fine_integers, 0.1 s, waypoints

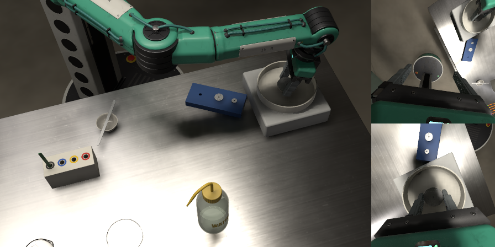R 717 -194 91, -23 -11 -97, -43 90 0, 47. L 501 -9 317, 0 0 -100, 0 -100 0, 110. Camera 863 -990 1097, -28 48 -83, 91 42 -6
71730,-19358,9064,6448,-28182,818,4739,50082,-868,31688,-31403,12,28,11000

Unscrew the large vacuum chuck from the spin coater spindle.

71799,-19505,9060,16430,-24190,2268,3849,50081,-889,31667,-31405,18,9,11000
